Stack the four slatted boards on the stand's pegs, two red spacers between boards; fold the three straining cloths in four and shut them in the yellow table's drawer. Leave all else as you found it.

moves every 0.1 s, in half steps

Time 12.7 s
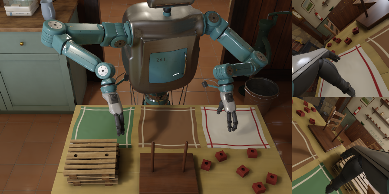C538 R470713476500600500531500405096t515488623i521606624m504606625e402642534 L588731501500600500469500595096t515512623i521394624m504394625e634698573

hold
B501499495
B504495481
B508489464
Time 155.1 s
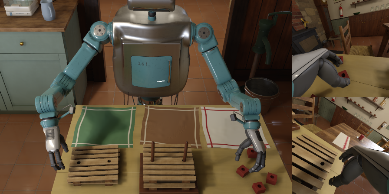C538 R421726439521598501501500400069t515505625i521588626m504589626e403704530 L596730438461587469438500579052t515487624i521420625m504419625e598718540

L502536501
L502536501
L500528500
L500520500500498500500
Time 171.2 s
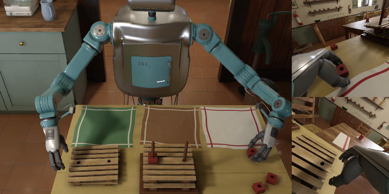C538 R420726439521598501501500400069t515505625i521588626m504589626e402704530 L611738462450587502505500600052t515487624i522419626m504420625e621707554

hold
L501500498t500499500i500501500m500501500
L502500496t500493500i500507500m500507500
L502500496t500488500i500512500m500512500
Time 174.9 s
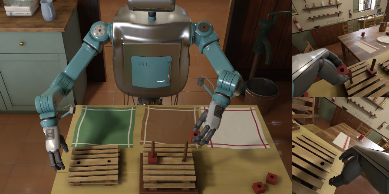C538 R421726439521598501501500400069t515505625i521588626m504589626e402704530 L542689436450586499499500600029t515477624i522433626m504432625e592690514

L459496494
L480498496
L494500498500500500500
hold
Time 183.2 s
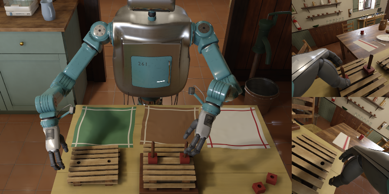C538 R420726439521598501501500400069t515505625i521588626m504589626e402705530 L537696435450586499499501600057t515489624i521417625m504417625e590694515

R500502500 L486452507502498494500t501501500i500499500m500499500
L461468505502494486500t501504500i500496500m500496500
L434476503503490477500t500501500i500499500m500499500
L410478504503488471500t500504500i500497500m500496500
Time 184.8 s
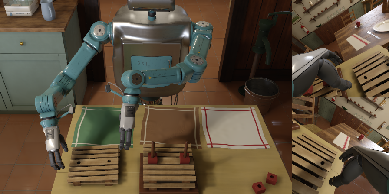C538 R420726439521598501501500400069t515505625i521588626m504589626e402705530 L478701442480598498484499599069t515495624i521411625m504412625e546664505

L495576507e507516499
L497582507e504532500
L497588507e500544504
L498576506
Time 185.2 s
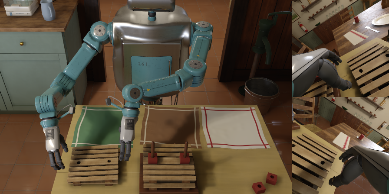C538 R420726440521598501501500400069t515505625i521588626m504589626e402705530 L477717443480598498485499599069t515495624i521411625m504412625e547671506

L498554504
L499532502
hold
hold
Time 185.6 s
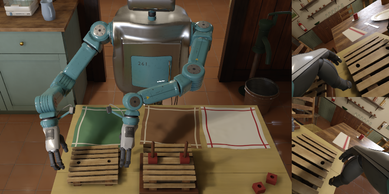C538 R420726439521598501501501400069t515505625i521588626m504589626e402705530 L477727444479598498485499599069t515495624i521411625m504412625e547675506

hold
R500506500 L500504500
R500514500 L500510500
R502520501 L497518501
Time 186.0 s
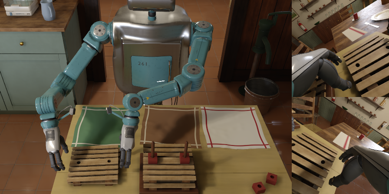C538 R420728439521598501501500400069t515505625i521588626m504589626e402705531 L477728444479598498485499599069t515495624i521411625m504412625e547676507

R504524502 L496522500
R506526500 L494522500
R506524500 L492520499
R506518500 L494518500
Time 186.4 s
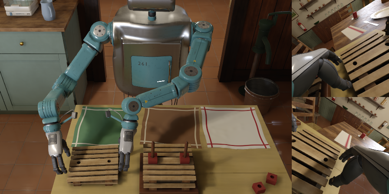C538 R421733440521598501501501400069t515505625i521588626m504589626e403707532 L475733444479598498485499599069t515495624i521411625m504412625e544678508

R504512500 L493512501
hold
L498502499
Lt501500500
hold
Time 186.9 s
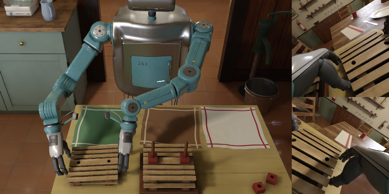C538 R422734440521598501501500400069t515505625i521588626m504589626e404708532 L475734444479598498485499599069t515495624i521411625m504412625e543679508

R502500501 L499500502
R506500500 L496500500
R511500500 L491500501
R513500501t501500499 L487500499
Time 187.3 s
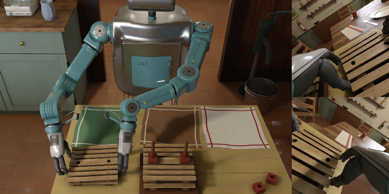C538 R423734440521598501501500400068t513505625i520588626m504589626e404708532 L474734444480598498484499599069t514495624i520411625m504412625e542679508

R513502501t502501500i501499500m500499500 L487500501
Rt503507500i501495500m500497499 L488500502t504500500
R511500500t504511500i501492500m500496499 L488500502t505501500i502500500
R513500501t504507500i501494500 L488500504t506501500i503499500
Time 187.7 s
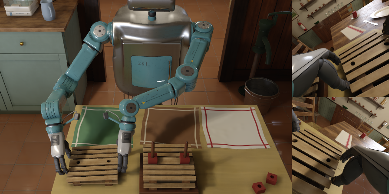C538 R423734440520598500500500400060t512511624i519586625m504586625e404708532 L474734443480598497484499599067t512494624i519412625m504412625e541679509

Rt503502500i502497500m500500501 L488500504t507501500
Rt504499500i502499500m500502500 Lt508502500
R513500501t504498500i502500500m500502500 L486500503i504499500
Rt504497500 Lt509502500
Ri503500500m500501500 Li504498500
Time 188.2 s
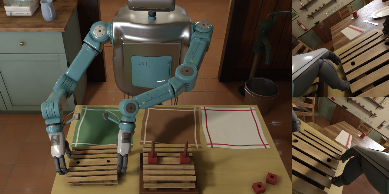C538 R423734440520598500500500400063t510510624i518588625m504587625e404708532 L474734443480598497484500599067t512494624i520412625m504412625e540679509

Rt505497500 Lt510502501
Lt510502501
Rm500501500 Lt511502501i504497500
R513498499t505497501i503500501 L485496505
R513496499 L485494505t511503500
R514492502 L487488505
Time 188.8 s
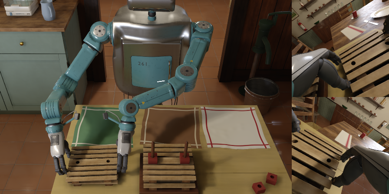C538 R423734440520598500499501400065t510509624i518588626m504588625e404708532 L474734443480598497484499599067t514494625i522412625m504412625e540679509

R514488502t505497500i503500500 L487484505
R514484502 L485482505t511504499i503496500
R513482501 L486480503
R514484502 L487480505i502496500
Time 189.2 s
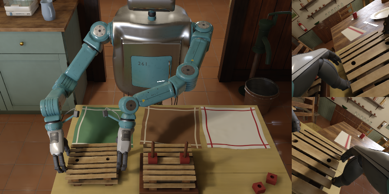C538 R423731440520598501499501400065t510509624i518588625m504588625e404707531 L474731443480598497484500599067t515494624i522412625m504412625e541677508

R516486504 L490482509499502502500t511505500
R518488509 L490484513
R518488514 L491486516i502495500
R518490518 L492488518501502503500
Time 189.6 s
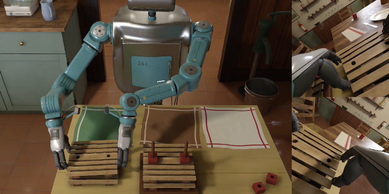C538 R424728442520598500500501400065t510509624i518588625m504588625e403707532 L474728445480598497485500599067t515495624i521413626m504412625e544676507

R519490521 L493488521
R520490525500500500500 L494488526t510505500i502494500
R520490525 L496488526501502503500
R522492526499498497500 L496488526
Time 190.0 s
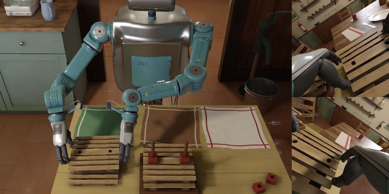C538 R425726447520598500498500400065t510509624i518588625m504588625e401708535 L476726450480598497485500599067t515494625i521412626m504412625e549676506

R522494526 L497490527t510506499i502494499
R522492524 L496490524499502502500t506504500i501494499
R522492524 L498488525t502497500i500499500m500501500
R522492524501498498500 L497486523502502501500t501492500i500502500m500503500
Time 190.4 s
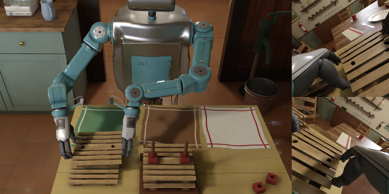C538 R427725452520598500498500400065t510508624i518588625m504588625e400709538 L478725455480598497486500599066t513493625i520412626m504412625e553676505

R521492522 L498488521502502501500t502494500i501502500m500502500
R519492521501500498500 L499488519t503497500m500503500
R522490520 L501488520t504499500i502502500m500501500
R523490518 L501488520t505500500i502501500
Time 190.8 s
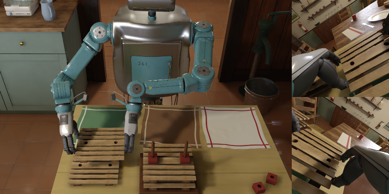C538 R430723456520598500497500400065t511508624i518588625m504588625e399710540 L480723458480598498486500599063t510491624i519411625m504415625e556676505

R523492518 L501488520t505501500
R523492518 L499488517499504502500i502500500m500499500
R524490516 L501488518t505502501
R525490517 L501488518
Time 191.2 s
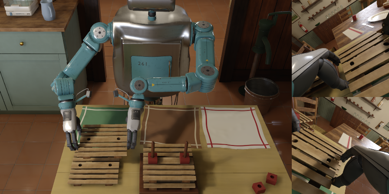C538 R433721459520598500497500400065t511508624i518588625m504588625e399711541 L482721461480598497486500599064t510492624i518411625m504414625e560675505

R525490519 L503488519
R525490519501498498500 L503488519
R525490517 L504488517501504503500
R526490515 L504488517t506502500i503499500
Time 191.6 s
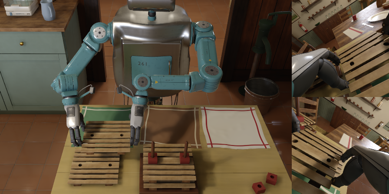C538 R436719463520598500496500400065t511508624i518588625m504588625e399711541 L485719465480598498487499599064t509492624i518411625m504414625e564675504

R526490515 L504488517
R528490516501498498500 L505486515
R528490516 L505486513500504500500
R527492513 L505486513
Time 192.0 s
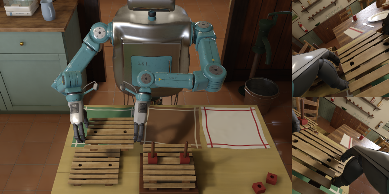C538 R439717466520598500496501400065t511508624i518588625m504588625e399711541 L489717467480598498488499599064t509492624i518411625m504414625e567675504

R527490513498498499500 L505488513
R528490511 L506488511499504502500
R528490511501498498500 L507488509
R528490510 L507488509
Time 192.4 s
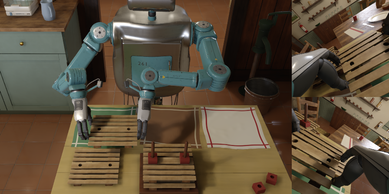C538 R442715467520598499495500400065t510508624i518588625m504588625e400712540 L492715469480598498488500599064t509492624i518411625m504414625e571674504

R527492507 L507488509
R527492507 L508488508
R527490507 L508490508
R527490507 L510490508
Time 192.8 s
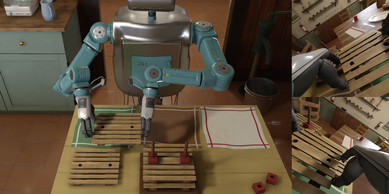C538 R446713469520598500495501400065t510508624i518588625m504588625e402712538 L496713470480598498488499599064t510492624i518411625m504414625e575673505

R529490508 L510490506499504502500
R528490510500500500500 L510490506
R528492510 L512490507
R528492505 L512488507
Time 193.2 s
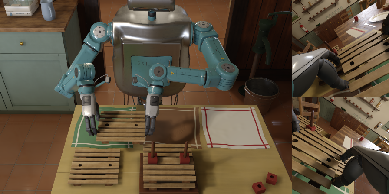C538 R450711470520598499494500400065t511508624i518588625m504588625e404712536 L500711471480598498489500599064t510492624i518411625m504414625e580673506

R528490505 L513488505
R528490505 L513490505
R528492505 L514490503500504500500
R527492503 L514490502
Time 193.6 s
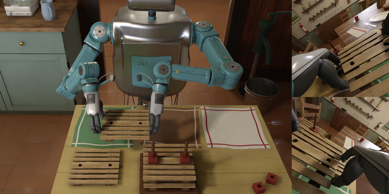C538 R455709471520598499494500400065t511508624i518588625m504588625e407711533 L505709472480598498490500600065t510492624i518411625m504414625e584672506

R527494503499498497500 L513490501
R523494503 L509492504
R521494502 L505494504
R519496501 L501494503
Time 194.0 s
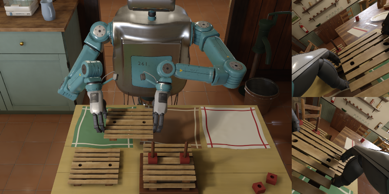C538 R458708471521598499494500400065t511508624i519588625m504588625e409711531 L508708472480598499490500600065t511492624i519411625m504414625e587672507

R514498502
R513498501
hold
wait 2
L491498501
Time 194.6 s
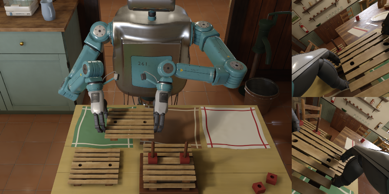C538 R458708471521598499494500400065t511508624i518588625m504588625e410711531 L508708472480598499490499599065t510492624i518411625m504414625e588672508

R511498500 L494496500
R515496500 L496496500
R518494499 L498494499
R520494498 L501492498
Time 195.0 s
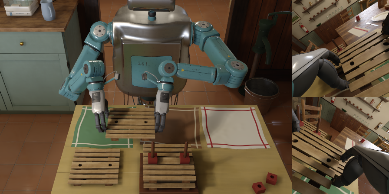C538 R460707471521598499494500400065t511508624i518588625m504588625e411711530 L510707471480598499490499599065t510492624i518411625m504414625e589672508

R523494497 L503490497
R526492495 L506490496
R526490494 L507490494
R526490494 L507488494
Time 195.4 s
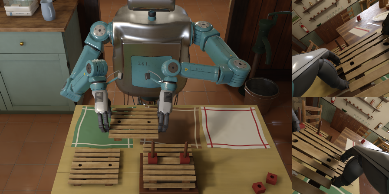C538 R463706470521598499494500400065t511508624i518588625m504588625e413710527 L513706470480598499490499599065t510492624i518411625m504414625e591671509

R526490494 L507488494
R526490494 L509488495
R526488494 L509488495
R526488494 L509488495
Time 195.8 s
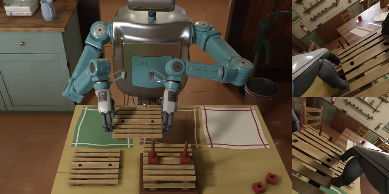C538 R467704468521598499494500400065t511508624i518588625m504588625e416708524 L517704468480598499490499599065t510492624i518411625m504414625e594670510

R526488494 L509488495
R526488495 L509486495
R526488495 L507486494
R526488494 L507486494
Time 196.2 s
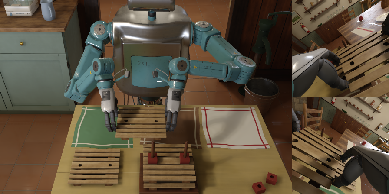C538 R470701466521598499494500400065t511508624i518588625m504588625e420707521 L520701467480598499490499599065t510492624i518411625m504414625e597669511

R526486494 L507486494
R526484495 L509484495
R526484495 L506484496
R526484495 L506484496
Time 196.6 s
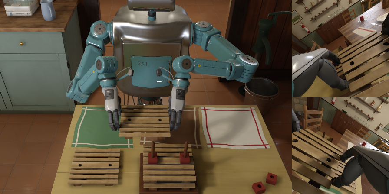C538 R474699465520598499494500400065t511508624i518588625m504588625e423704518 L524698466480598499490499599065t510492624i518411625m504414625e599668512

R526484495 L506482496
R526484495 L506482496
R526484495 L506482496
R526482495 L506482496
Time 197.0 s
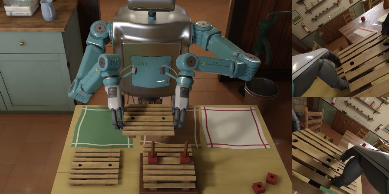C538 R477695464521598499494500400065t511508624i518588625m504588625e426702515 L527695464480598499490499599065t510492624i518411625m504414625e602666513

R526484495 L506484496
R526484495 L505484493
R524486495 L505484493
R524486495 L504486495499502502500
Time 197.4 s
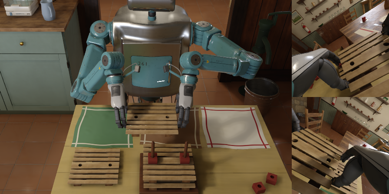C538 R480692462521598499494500400065t511508624i518588625m504588625e429699513 L530692463480598499490499599065t510492624i518411625m504414625e603665514

R526488494 L504488495
R526488494 L505488493
R525490493 L503490493
R523492492 L503492493
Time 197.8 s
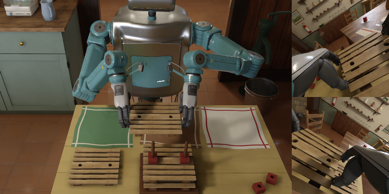C538 R484690460520598499494500400065t510508624i518588625m504588625e432697511 L533690461480598499490499599064t510492624i518411625m504414625e605664515

R524494490 L504492491
R526492489 L503492488
R524492488 L503494488
R524494488 L503494488
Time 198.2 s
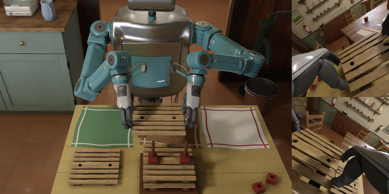C538 R487689457521598499494500400065t510508624i518588625m504588625e435695509 L536689458480598499490499599064t510492624i518411625m504414625e606664516

R525494487 L503494486
R526494485 L504494484
R524494484 L502494484
R524496484 L502496484
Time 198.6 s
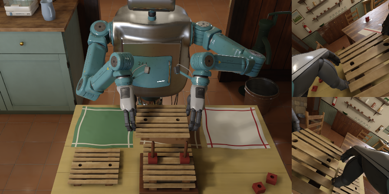C538 R489689454520598499494501400065t510508624i518588625m504588625e438693508 L539688455480598499490499599064t510492624i518411625m504414625e607664516

R524496484 L501496483
R524494484 L501496483
R522496483 L499496482
R520496482 L499496482
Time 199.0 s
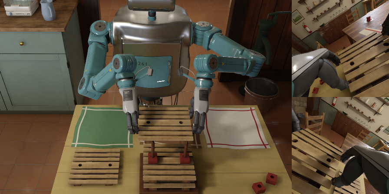C538 R492688450520598499494501400065t510508624i518588625m504588625e440690507 L542688450480598499490499599064t510492624i518411625m504414625e607664516

R520496482 L497496481
R520498482 L496498483
R520498482 L496498483
R519498484 L494498482
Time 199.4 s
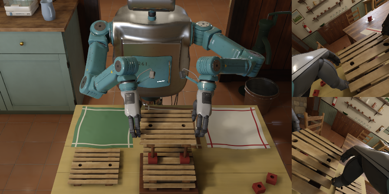C538 R494688446520598499494501400065t510508624i518588625m504588625e442688506 L544688447480598499490499599064t510492624i518411625m504414625e606663515

R518498483 L494498482
R518498483 L492500482
R518498482 L492500482
R517500481 L492500482
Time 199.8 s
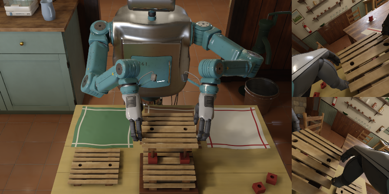C538 R495688441520598499494501400065t510508624i518588625m504588625e444686505 L545688442480598499489499599064t510492624i518411625m504414625e604663514

R516500483 L492500482
R516498483 L491500481
R516498483 L490502483
R515500485 L489502485
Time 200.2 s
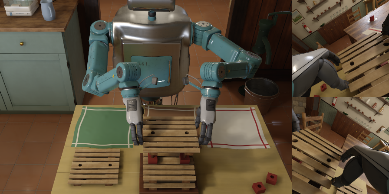C538 R496688437520598499494501400065t510508624i518588625m504588625e446684505 L546688438480598499489499599064t510492624i518411625m504414625e602663513

R515500489 L489500489
R514498493 L489500491
R513498495 L487500495
L486500498
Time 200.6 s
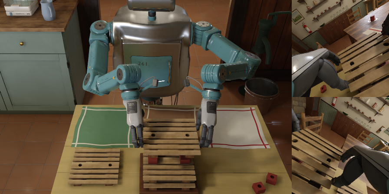C538 R496689435520598499494500400065t510508624i518588625m504588625e447683504 L546689436480598498489499599064t510492624i518411625m504414625e601664513

hold
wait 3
R514500503 L487500501
R514502503 L487504501
R512504503 L486504503500502500500
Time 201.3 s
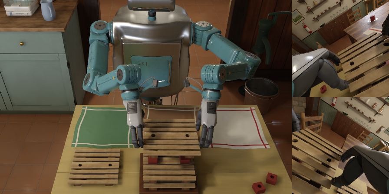C538 R497689435520598499493500400065t510508624i518588625m504588625e447683504 L546689435480598498489499599064t509492624i518411625m504414625e601664513

R512506503 L486506503
R512508503501496498500 L486508503
R513510501 L486510503
R513510501 L486510503
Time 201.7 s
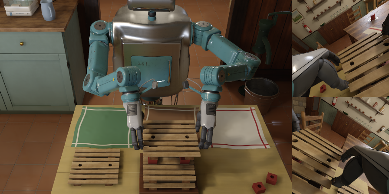C538 R496691435521598500494501400065t510508624i518588625m504588625e447684505 L546691436480598499489499599064t509492624i518411625m504414625e601665513

R512510503 L486510503
R514510503 L487510501
R512510503 L487510501
R512508503 L486510503
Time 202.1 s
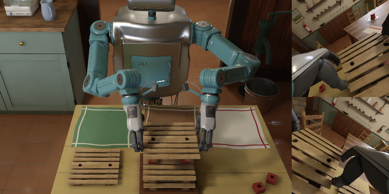C538 R497694435521598500494501400065t510508624i518588625m504588625e446686505 L546693435480598499489499599064t509492624i518411625m504414625e601666513

R512508503 L486510503
R512508503 L486510503
R512510503 L487510501
R514510503 L487510501
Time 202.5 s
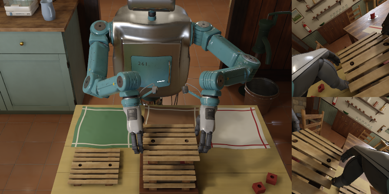C538 R496696435521598500494501400065t510508624i518588625m504588625e446687506 L546696436480598499489499599064t509492624i518411625m504414625e601667513

R514510503 L486510503
R512508503 L486510503
R512508503 L487510501
R514510503 L487510501
